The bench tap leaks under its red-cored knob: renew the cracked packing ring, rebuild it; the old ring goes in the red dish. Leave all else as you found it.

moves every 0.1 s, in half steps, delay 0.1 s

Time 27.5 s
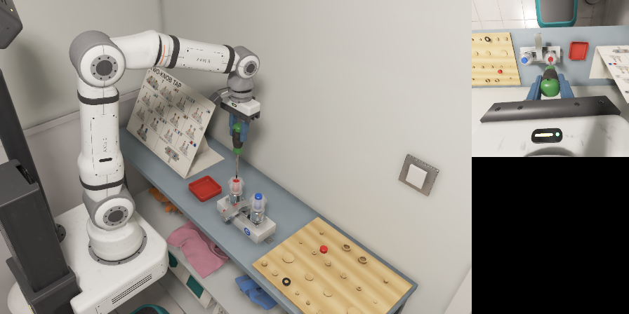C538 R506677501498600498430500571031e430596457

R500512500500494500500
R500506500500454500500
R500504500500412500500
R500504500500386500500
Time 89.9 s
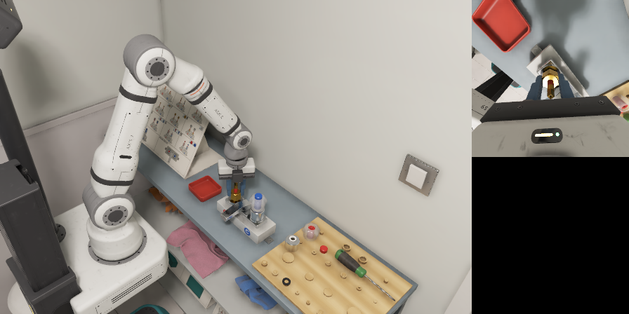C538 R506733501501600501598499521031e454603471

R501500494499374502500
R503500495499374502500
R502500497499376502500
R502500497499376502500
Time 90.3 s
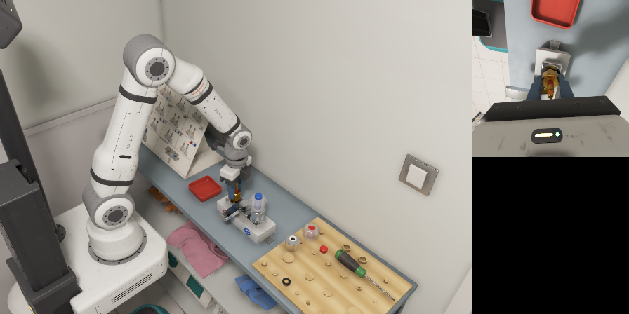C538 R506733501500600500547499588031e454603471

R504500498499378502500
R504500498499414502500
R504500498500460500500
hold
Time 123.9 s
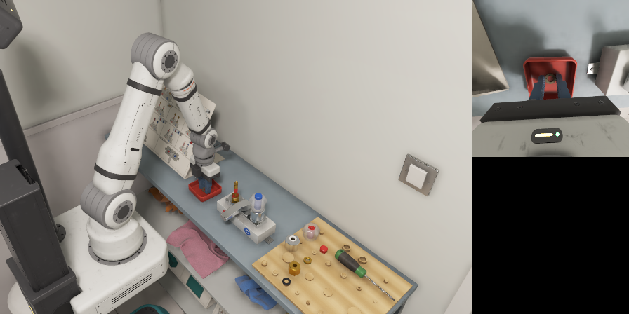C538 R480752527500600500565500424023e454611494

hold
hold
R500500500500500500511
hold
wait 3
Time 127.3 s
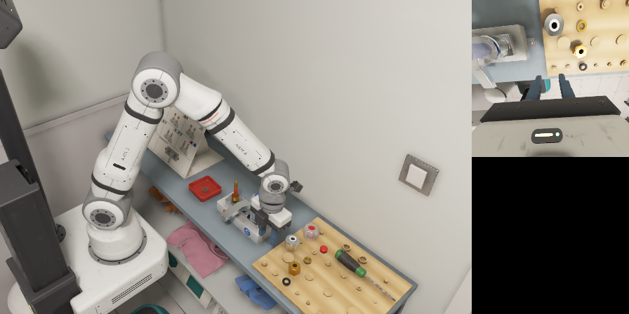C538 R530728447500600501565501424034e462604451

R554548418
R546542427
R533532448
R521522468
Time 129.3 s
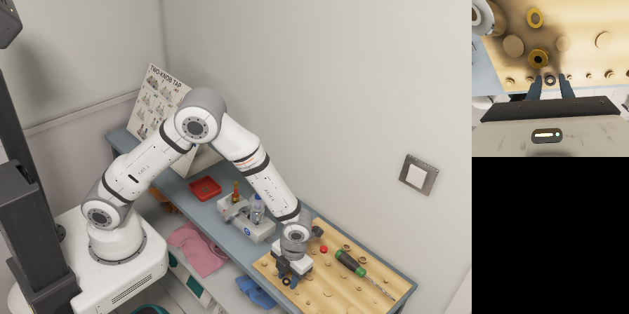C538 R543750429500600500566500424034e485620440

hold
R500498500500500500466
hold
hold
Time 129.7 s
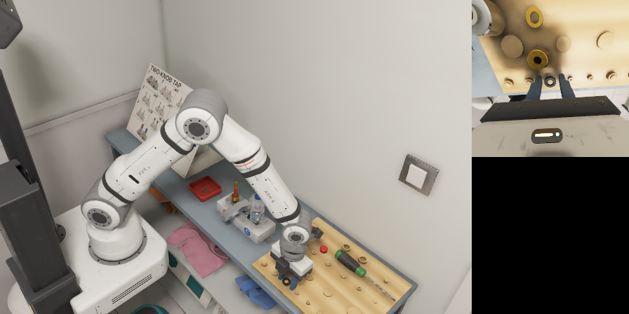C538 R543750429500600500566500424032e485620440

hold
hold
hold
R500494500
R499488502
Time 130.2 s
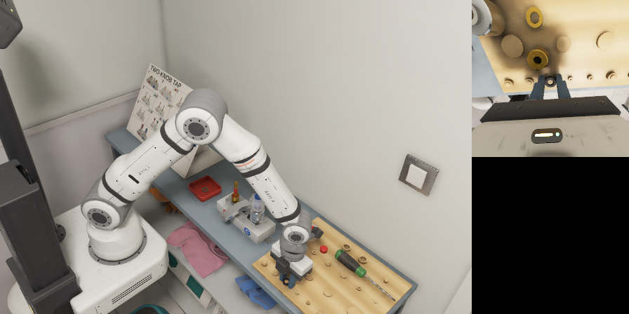C538 R543750429500600500566500424023e485620440

R498474503
R496462507
R489450522
R481444540
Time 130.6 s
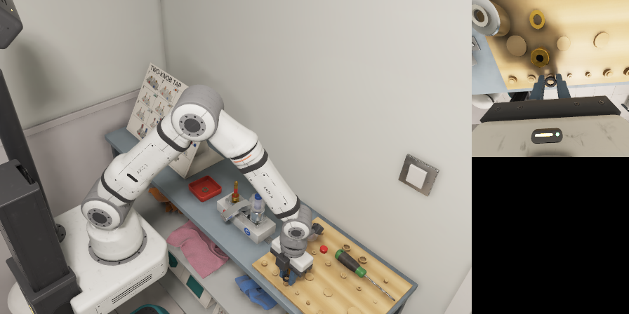C538 R542746430500600500566500424023e482617441

R471438560
R463434574
R458434582
R457436584
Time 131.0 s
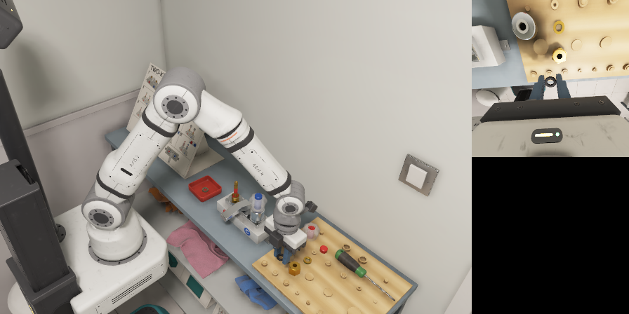C538 R537734440500600500565500424023e471609447

R457436584
R456436586
R455438587
R457442588
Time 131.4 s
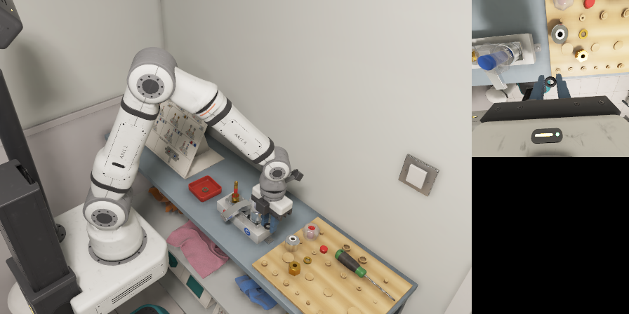C538 R528721457500600500566499424023e457602454

R456456590
R454470593
R452488597
R451504599
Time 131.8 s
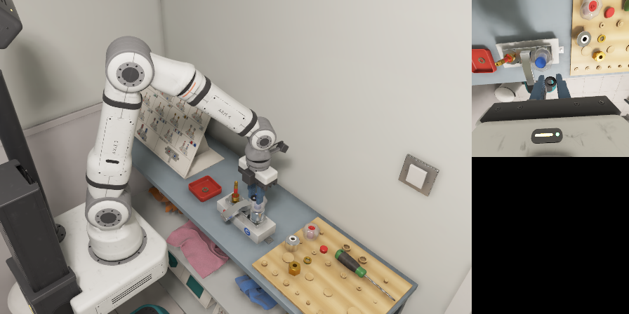C538 R519711476501600500566499424023e445599458

R453516595
R457520588
R466522568
R477524547
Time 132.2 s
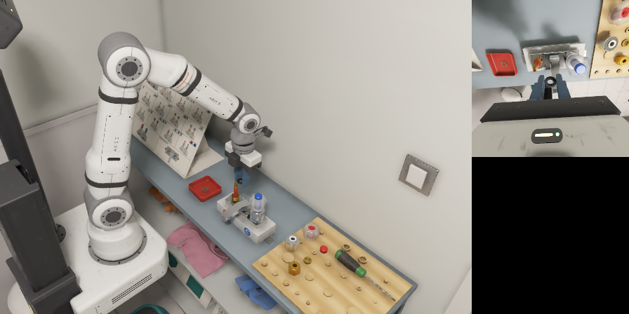C538 R510713492500600500566500424023e442599462

R488520523
R497512510500500500500
R499506502
hold
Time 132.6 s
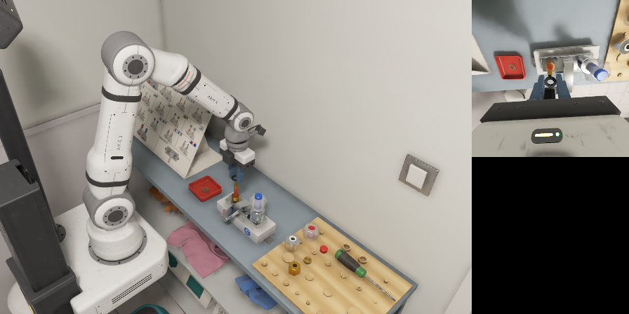C538 R506717501500600500566500424023e444599465

hold
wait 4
R500502500500504500500
R500506500500508500500
R500512500500516500500
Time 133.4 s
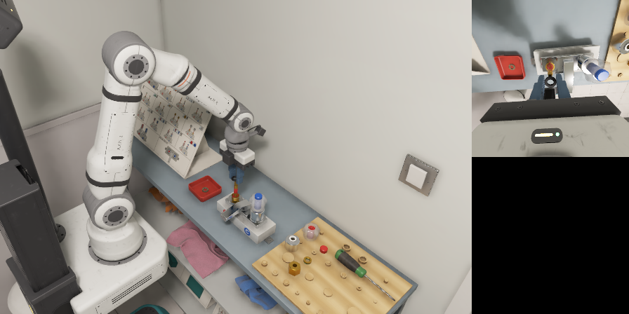C538 R506717501500600500565500424023e444599465

R499516502500526500500
R499522502500536500500
R500528500500540500500
R498538499500532500500
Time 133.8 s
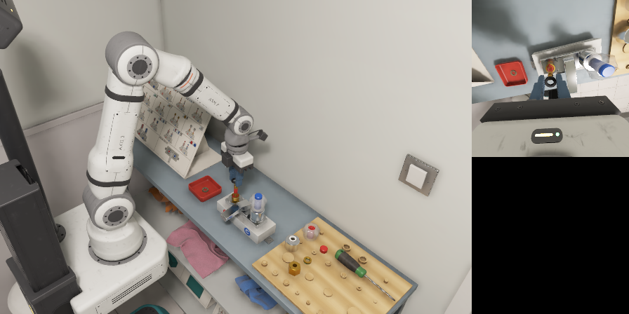C538 R506720501500600500554500416023e446600467

R500552500500522500500
R500560500
R498564499499504502500
R503502502500500500500
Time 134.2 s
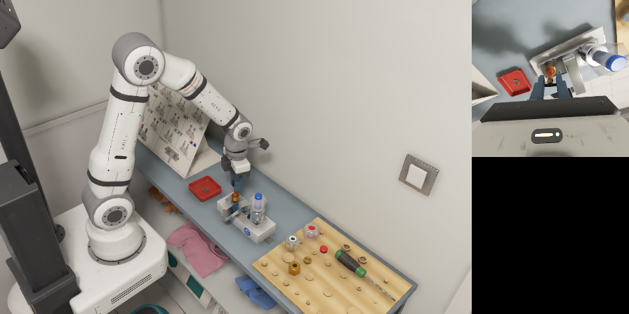C538 R506726501500600501536501407022e450601469

hold
hold
hold
hold
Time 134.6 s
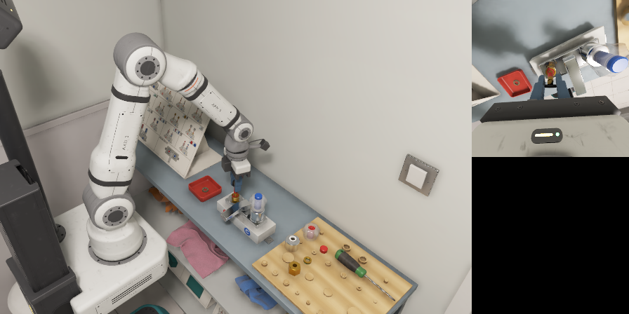C538 R506726501500600501536501407022e450601468

R502494501
R502484501
R502466501
R501450498
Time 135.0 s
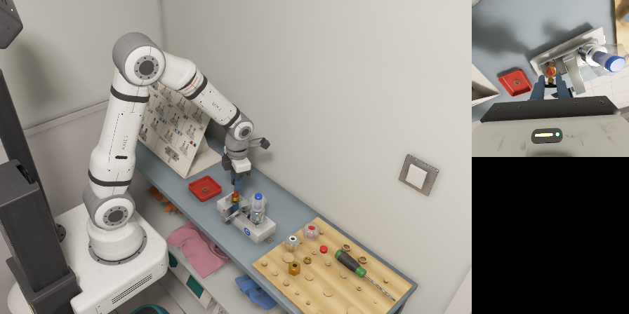C538 R506724501500600501536501407022e449601468

R503444495
R505446487
R518458466
R530470441
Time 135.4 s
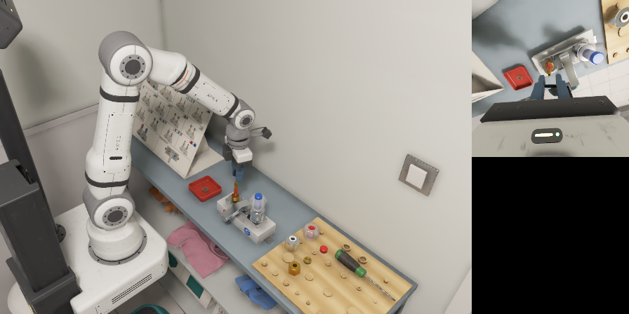C538 R507713500500600501536501407022e443599464

R546486415
R554498402
R556508398
R553518399
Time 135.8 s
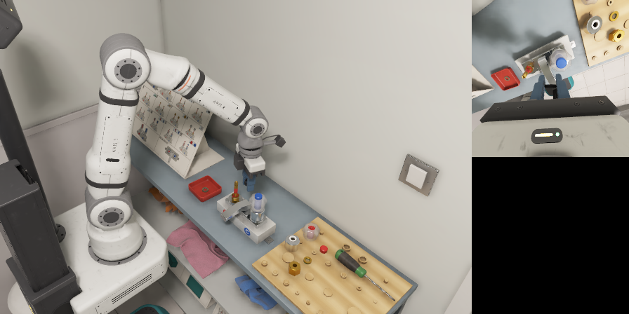C538 R516711483500600501536501407022e443598460

R548536408
R545558417
R540578426
R536590431
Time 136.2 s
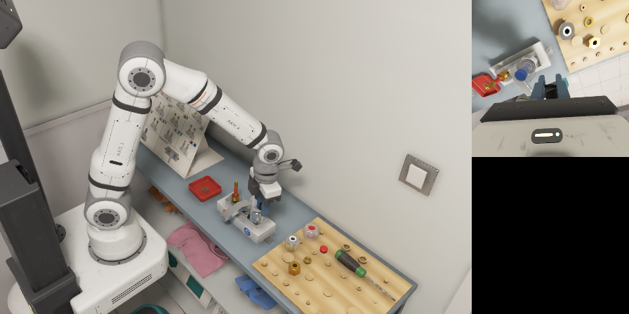C538 R525717467500600501536501407022e453601456

R533596436
R532596442498500499500
R524592456
R516584470
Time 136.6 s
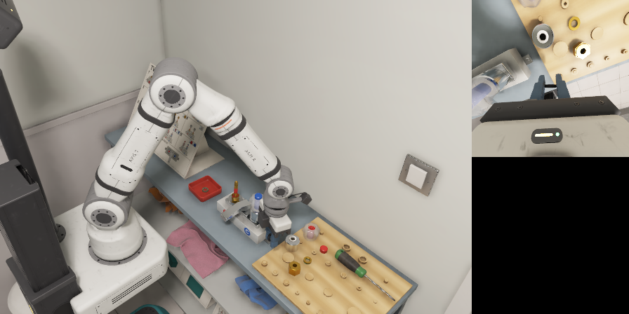C538 R533738452500600501536501407022e470608452

R506568485
R503550495
R500528500
R499512502
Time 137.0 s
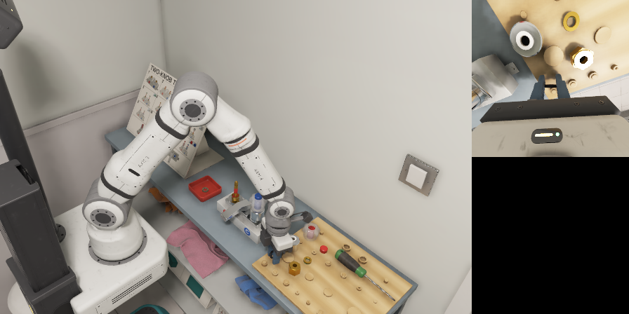C538 R534750449500600500536500407022e481615451

R500504500
hold
hold
R500500500
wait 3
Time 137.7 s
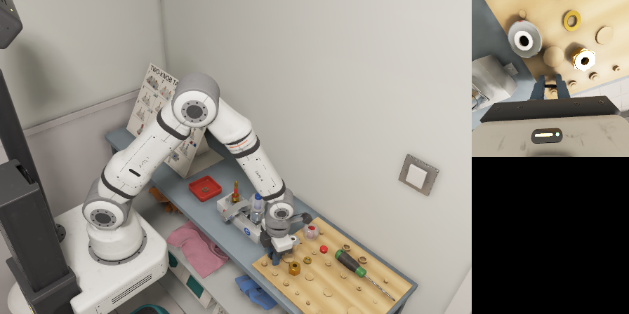C538 R534751449500600500536500407022e482616451

R500500500500500500513
hold
hold
hold
hold
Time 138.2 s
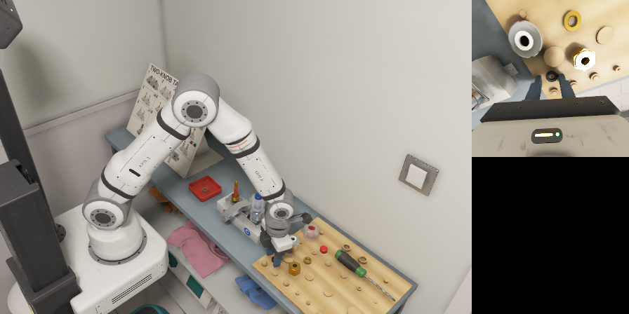C538 R534751449500600500536500407035e482616451

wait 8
R503500499
R505498499
R507498500
R505500499
R504500500
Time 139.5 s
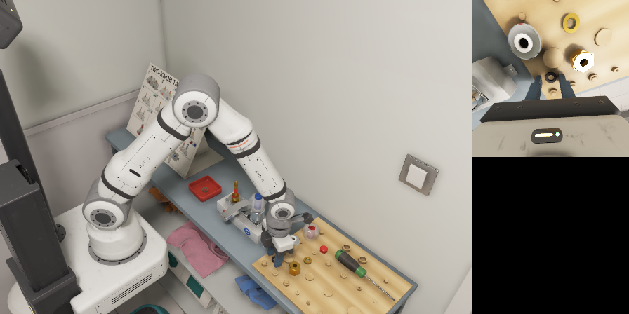C538 R535751449500600500536500407035e482616450

hold
hold
R500500500500500500466
hold
hold
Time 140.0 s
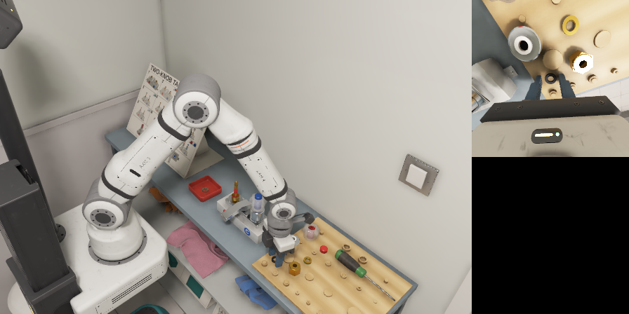C538 R536751449500600500536500407035e482617450

hold
hold
hold
hold
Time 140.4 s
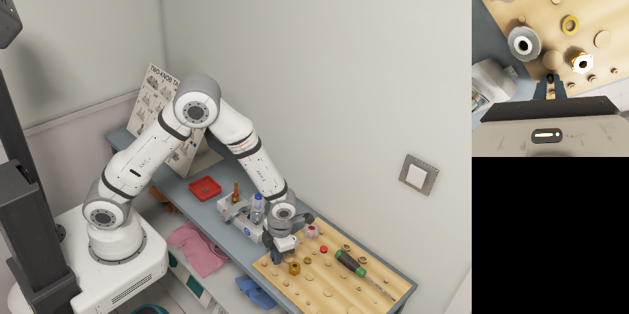C538 R536751449500600500536500407013e482617450

hold
R500498500500500500519
hold
hold
hold
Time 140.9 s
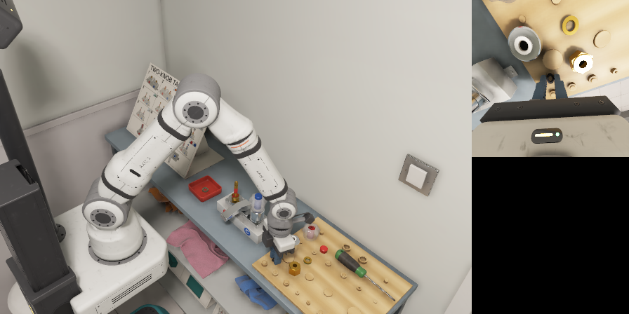C538 R536751449500600500536500407020e482617450

hold
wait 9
R500500500500500500497
hold
hold
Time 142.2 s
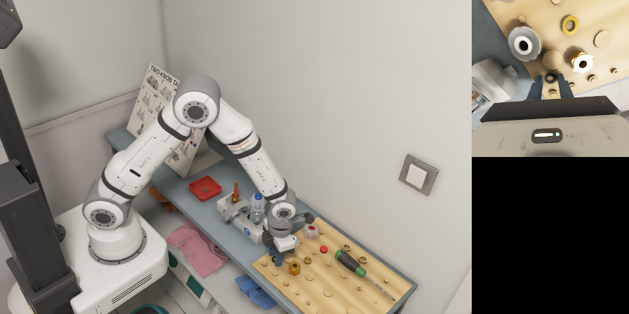C538 R536751449500600500536500407030e482617450

R500500500500500500497
hold
R500500500500500500497
hold
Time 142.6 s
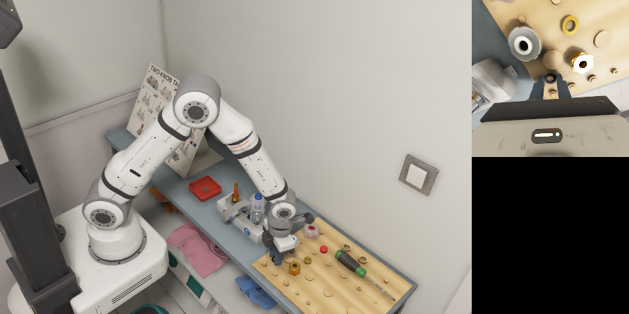C538 R536751449500600500536500407024e482617450

R498500499500500500497
hold
R500500500500500500497
hold
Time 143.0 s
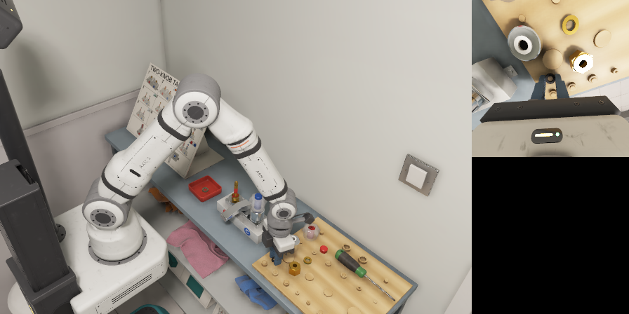C538 R536751449500600500536500407019e482617450

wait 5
R500500500500500500504
hold
hold
hold
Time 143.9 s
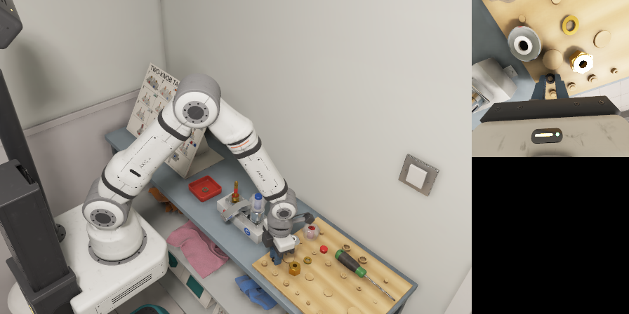C538 R536751449500600500536500407022e482617450

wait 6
R500496500
R500490500
R500482500
R500476500
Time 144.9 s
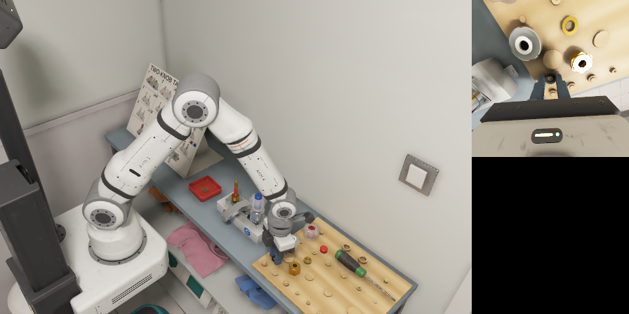C538 R536750449500600500536500407022e482616451

R500474500
R500474500
R500478500
R500486500
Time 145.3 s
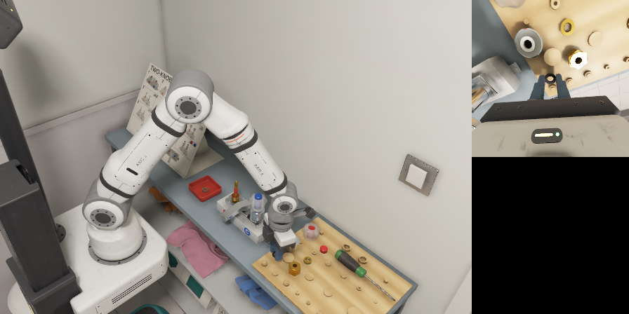C538 R536744449500600500536500407022e478614451

R500494500
hold
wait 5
R499492502
R497480505
